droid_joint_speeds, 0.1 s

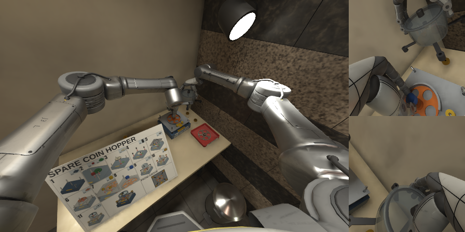R joints 71 45 -64 64 93 -52 -18, 827 -234 162, 0 0 -100, 70 72 0, 104, tips 9 -12 130, 26 114 132, 7 111 136, -11 112 131. L joints 91 18 -90 69 -121 65 -98, 689 -103 122, 0 0 -100, -100 -2 0, 7, tips 16 -35 134, 16 -68 136, 7 -49 68, -11 -47 60. Torso joints 768. Base. Head -10 44. Camera 139 -16 650, 70 -12 -70, -17 -99 0

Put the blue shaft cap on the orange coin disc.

[0.00, 0.00, 0.00, 0.00, 0.00, 0.00, 0.00, 0.09, 0.000, 0.000, 0.000, 0.000, 0.000, 0.000, 0.000, 0.000, 0.000, 0.000, 0.000, 0.000, -0.01, 0.00, -0.01, 0.00, -0.01, -0.01, 0.01, 1.00, 0.000, 0.000, 0.000, 0.000, 0.000, 0.000, 0.000, 0.000, 0.000, 0.000, 0.000, 0.000, 0.000, 0.000, 0.000, 0.00, 0.00, 0.00]
